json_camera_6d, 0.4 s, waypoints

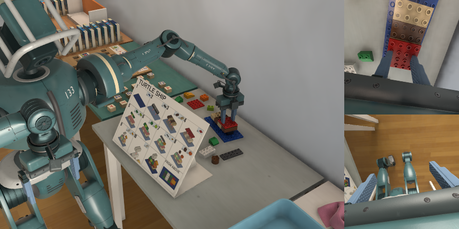R -288 174 944, -1 82 57, -72 39 -57, 110. L 242 20 1673, -1 82 57, 92 -22 33, 38. Base. Camera 1795, 1 -82 -57
{"right": {"position": [-0.288, 0.174, 0.944], "rotation": [0.689, 0.418, -0.592, -0.725, 0.388, -0.569], "gripper": 0.110}, "left": {"position": [0.242, 0.020, 1.673], "rotation": [-0.391, -0.523, 0.757, 0.920, -0.217, 0.326], "gripper": 0.038}, "base": [0.000, 0.000, 0.000]}

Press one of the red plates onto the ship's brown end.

{"right": {"position": [-0.290, 0.177, 0.944], "rotation": [0.689, 0.419, -0.592, -0.725, 0.385, -0.571], "gripper": 0.110}, "left": {"position": [0.242, 0.038, 1.686], "rotation": [-0.391, -0.524, 0.757, 0.920, -0.220, 0.323], "gripper": 0.038}, "base": [0.000, 0.000, 0.000]}
